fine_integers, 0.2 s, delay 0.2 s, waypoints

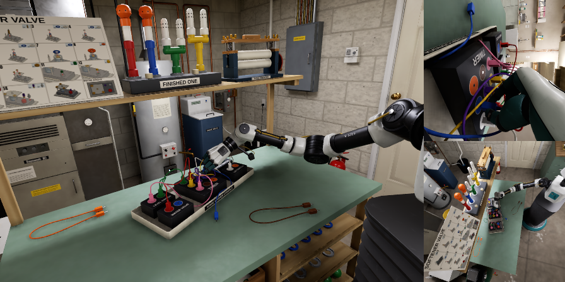R 599 -512 84, 66 -24 -71, 43 90 10, 1, tips 14 34 124, 16 56 125, 7 45 63, -10 43 56, -22 42 51. Base. Camera 587 437 547, -2 -95 -32, -100 4 -6
59875,-51207,8395,5726,22942,-953,146,1399,3413,12373,1640,5638,12550,666,4478,6297,-1030,4317,5631,-2198,4183,5094,0,0,0

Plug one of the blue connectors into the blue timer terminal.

59828,-51453,7486,5733,22966,-968,0,1844,6586,10925,2275,2253,10658,661,4490,6351,-1018,4278,5557,-2145,4139,5149,-50,-34,-2
